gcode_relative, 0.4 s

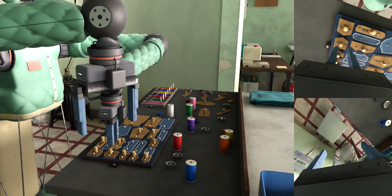R 842 -542 1041, 0 0 -100, 45 89 0, 110. L 680 -265 863, 0 0 -100, -19 98 0, 30. Camera 1152 -1035 1250, -40 88 -27, 91 41 -1

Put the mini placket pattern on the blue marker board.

T1 G91 G1 X-0.2 Y0.1 Z0.2
T2 G91 G1 X34.1 Y83.1 Z23.2 A0.0 B0.0 C-1.2 S30.2
